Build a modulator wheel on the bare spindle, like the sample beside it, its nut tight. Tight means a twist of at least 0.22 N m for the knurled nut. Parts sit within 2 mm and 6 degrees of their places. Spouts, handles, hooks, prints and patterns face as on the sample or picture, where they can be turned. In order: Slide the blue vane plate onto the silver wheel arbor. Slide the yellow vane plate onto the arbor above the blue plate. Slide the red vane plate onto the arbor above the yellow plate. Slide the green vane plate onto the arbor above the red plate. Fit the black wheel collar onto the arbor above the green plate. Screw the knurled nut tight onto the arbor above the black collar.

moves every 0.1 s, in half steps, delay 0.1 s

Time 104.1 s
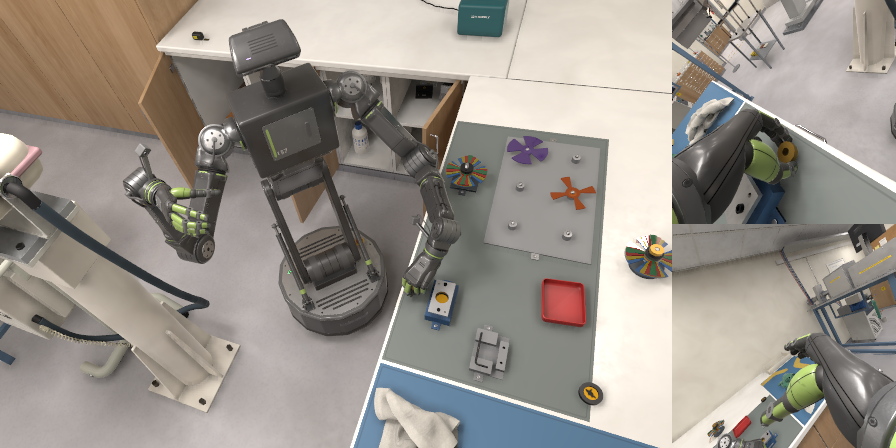C552 R395694419597522496503467406096t515488623i521606624m504606625r487607622l472604602e351768447 L508817424500600500578500562027t514476625i524434625m506434625r490460566l479461559e524775511

Lt502480494i499510497m500509496l501500497
Lt502480494i499511497m499510496r500500497l501500497
Lt502480495r500500497
Lr500500497l500500498
Li498511497m500509497r500500497l500500498
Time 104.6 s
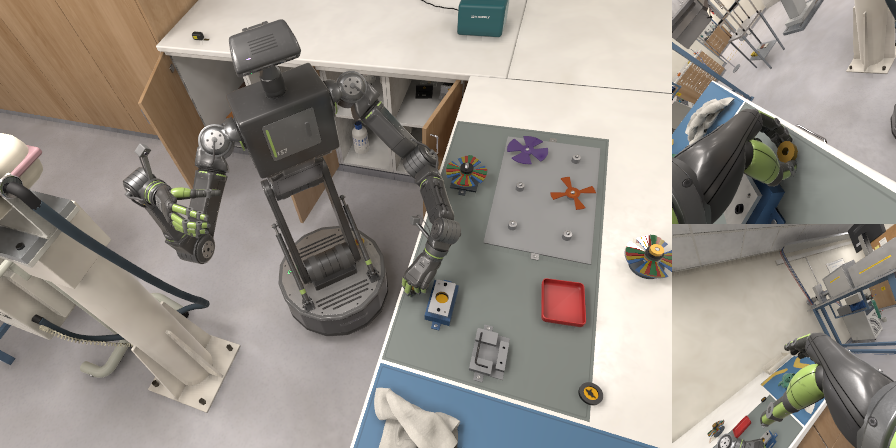C552 R395694419597522496503467406096t515488623i521606624m504606625r487607622l472604602e351768447 L508817424500600499578500562024t515475624i524435625m506435625r491460561l479461555e524775511

hold
L501498504r500499497l500499498
L501488504
L502472502
L502450502500500500500r499499499l500499499
L500438502t502483496i498510498m500507498
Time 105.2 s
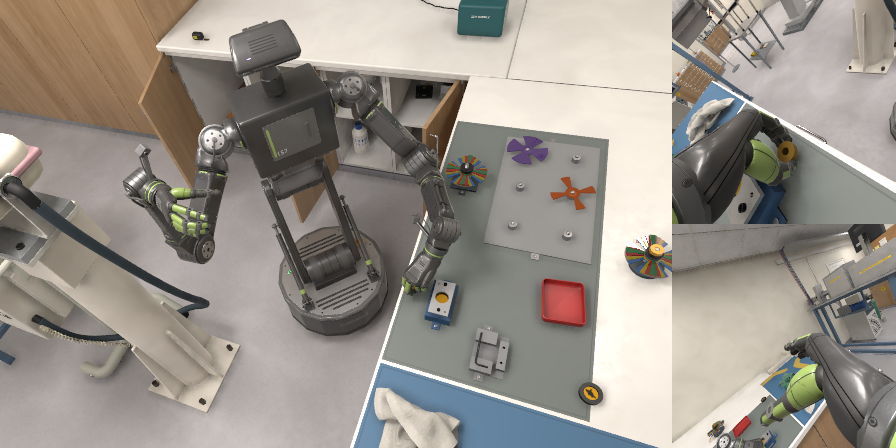C552 R395694419597522496503467406096t515488623i521606624m504606625r487607622l472604602e351768447 L509815424500600500578500562024t515475624i524435625m506435625r491459557l479460552e524774511

L498456502t502481495i498511497m500508497r499499499l500499499
L500482502t502480495m500509497r500499499l500499499
hold
L500498502r500498499
L501496506500498500500
